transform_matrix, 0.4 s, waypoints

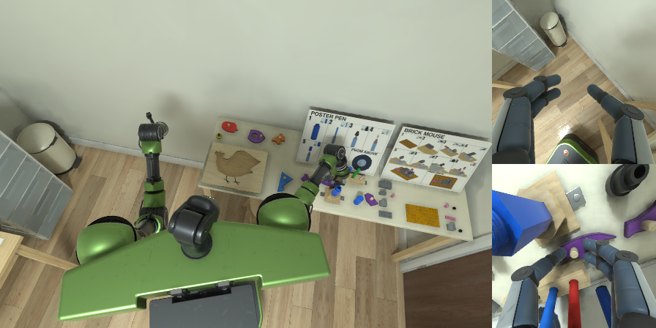R 419 -653 797, -2 4 -100, 66 75 2, 25, tips 0 -21 146, 12 21 147, -12 22 147. L 697 220 993, 41 49 -77, 49 -83 -27, 39, tips 0 29 145, 12 -27 146, -12 -27 146. Base. Camera -128 -58 2176, 45 -11 -88, -16 -99 4
right matrix: -0.753 0.658 -0.018 0.419 0.657 0.753 0.042 -0.653 0.041 0.020 -0.999 0.797; gripper: 0.025; thumb: 0.000 -0.021 0.146; index: 0.012 0.021 0.147; middle: -0.012 0.022 0.147
left matrix: 0.770 0.487 0.412 0.697 0.260 -0.829 0.495 0.220 0.583 -0.274 -0.765 0.993; gripper: 0.039; thumb: 0.000 0.029 0.145; index: 0.012 -0.027 0.146; middle: -0.012 -0.027 0.146
base: 0.000 0.000 0.000

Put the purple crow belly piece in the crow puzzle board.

right matrix: -0.753 0.657 -0.016 0.419 0.657 0.753 0.040 -0.654 0.039 0.019 -0.999 0.789; gripper: 0.009; thumb: 0.000 -0.012 0.146; index: 0.012 0.013 0.147; middle: -0.012 0.014 0.147
left matrix: 0.769 0.488 0.412 0.697 0.260 -0.829 0.495 0.220 0.583 -0.274 -0.765 0.993
